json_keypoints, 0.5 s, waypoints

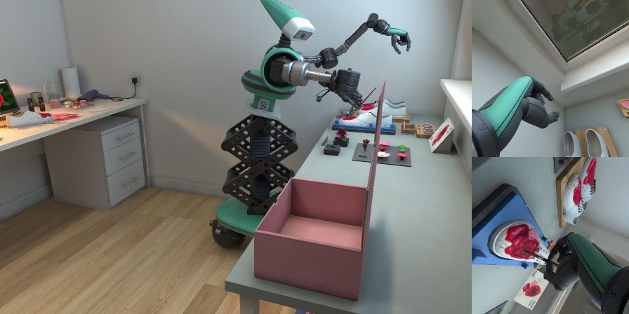R 468 -50 100, 57 -67 -47, 61 73 -30, 0, tips 17 35 107, 19 53 108, 7 45 66, -10 42 59, -21 40 53. L 699 126 365, 35 0 -94, -94 1 -35, 13, tips 15 -27 124, 15 -67 125, 6 -43 74, -10 -40 66, -21 -39 60. Base. Camera 51 -1978 519, -10 94 -34, 99 10 -2
{"right": {"points": [399.4, 30.6, 156.1, 461.7, -57.7, 102.8, 473.9, -43.1, 96.7], "thumb": [16.9, 35.3, 106.6], "index": [19.5, 52.8, 108.4], "middle": [6.9, 44.5, 66.5], "ring": [-10.0, 41.9, 58.9], "little": [-21.4, 40.3, 53.4]}, "left": {"points": [656.8, 125.6, 477.8, 683.0, 126.2, 359.5, 714.3, 125.7, 371.2], "thumb": [15.3, -26.6, 123.8], "index": [15.1, -66.6, 125.3], "middle": [6.4, -43.4, 73.8], "ring": [-9.9, -40.0, 66.2], "little": [-21.1, -39.3, 59.5]}, "base": [0.0, 0.0, 0.000]}

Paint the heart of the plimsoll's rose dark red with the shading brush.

{"right": {"points": [420.0, 25.4, 159.5, 481.8, -63.3, 106.4, 494.1, -48.8, 100.3], "thumb": [17.7, 38.1, 105.6], "index": [20.0, 49.3, 106.1], "middle": [6.9, 44.5, 66.6], "ring": [-10.2, 42.2, 58.1], "little": [-21.2, 40.4, 53.1]}, "left": {"points": [657.5, 125.6, 477.3, 682.5, 125.5, 358.7, 714.9, 125.0, 370.5], "thumb": [15.4, -26.9, 124.0], "index": [14.8, -67.8, 125.5], "middle": [6.4, -43.6, 73.2], "ring": [-9.9, -39.9, 66.2], "little": [-21.6, -39.3, 59.4]}, "base": [0.0, -0.1, 0.000]}
